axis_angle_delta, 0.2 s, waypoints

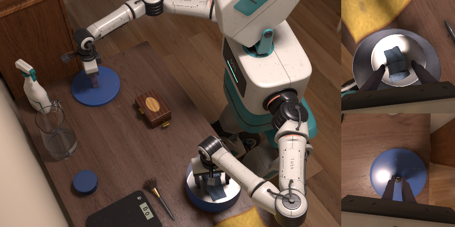R 609 -291 33, 0 0 -100, 0 -100 0, 20. L 295 262 23, -8 1 -100, 98 -17 -8, 90. Base. Camera 592 889 1523, -13 -53 -84, -96 28 -3

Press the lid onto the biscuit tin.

right position: 0.0 0.0 0.2; gripper: 0.0
left position: 0.0 0.0 0.2
base: 0.0 0.0 0.0
